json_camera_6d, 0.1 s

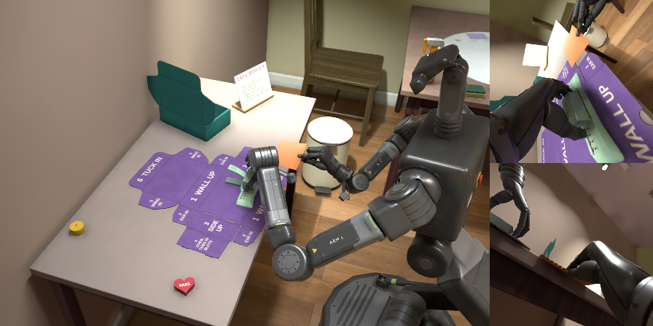R 205 -20 1690, -92 -11 37, -15 -80 -58, 0, tips 15 42 126, 16 54 126, 6 45 69, -10 40 60, -21 39 54. L 21 51 1539, -42 61 68, -32 60 -73, 84, tips 15 3 124, 21 -96 125, 4 -96 125, -13 -97 122, -28 -97 106. Base. Camera 1861, 2 -77 -64
{"right": {"position": [0.205, -0.020, 1.690], "rotation": [-0.359, 0.593, -0.720, -0.146, -0.798, -0.585], "gripper": 0.000, "thumb": [0.015, 0.042, 0.126], "index": [0.016, 0.054, 0.126], "middle": [0.006, 0.045, 0.069], "ring": [-0.010, 0.040, 0.060], "little": [-0.021, 0.039, 0.054]}, "left": {"position": [0.021, 0.051, 1.539], "rotation": [0.853, 0.519, 0.058, -0.317, 0.602, -0.733], "gripper": 0.084, "thumb": [0.015, 0.003, 0.124], "index": [0.021, -0.096, 0.125], "middle": [0.004, -0.096, 0.125], "ring": [-0.013, -0.097, 0.122], "little": [-0.028, -0.097, 0.106]}, "base": [0.000, 0.000, 0.000]}

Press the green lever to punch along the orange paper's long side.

{"right": {"position": [0.205, -0.020, 1.690], "rotation": [-0.359, 0.593, -0.720, -0.146, -0.798, -0.584], "gripper": 0.000, "thumb": [0.016, 0.057, 0.122], "index": [0.018, 0.042, 0.122], "middle": [0.006, 0.045, 0.066], "ring": [-0.010, 0.041, 0.058], "little": [-0.021, 0.039, 0.053]}, "left": {"position": [0.022, 0.033, 1.525], "rotation": [0.853, 0.519, 0.058, -0.317, 0.602, -0.733], "gripper": 0.084, "thumb": [0.015, 0.003, 0.124], "index": [0.021, -0.097, 0.125], "middle": [0.004, -0.097, 0.125], "ring": [-0.013, -0.098, 0.122], "little": [-0.028, -0.097, 0.106]}, "base": [0.000, 0.000, 0.000]}
